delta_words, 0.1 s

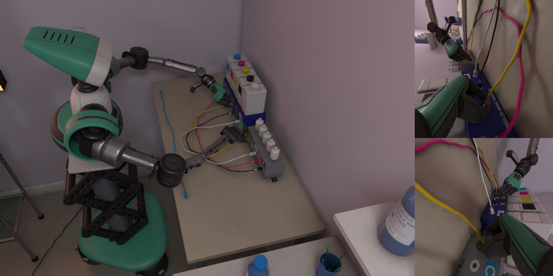R 174 1086 1101, 64 74 19, -28 0 96, 1, tips 17 36 124, 16 59 127, 6 45 62, -10 43 56, -22 42 51. L 107 1086 1368, 71 69 12, -16 -1 99, 2, tips 16 -34 124, 16 -57 126, 7 -45 63, -10 -43 56, -22 -42 51. Base. Camera 1138, 0 70 71, 100 1 0

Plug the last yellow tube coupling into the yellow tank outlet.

R left 2 away 1 tipaway 0 close 1t502529487i506467484m500500501r500500500l500500500 L left 3 down 1 near 1 tipaway 0 close 2t503470487i506531485m500500501r500500500l500500500 B500500500
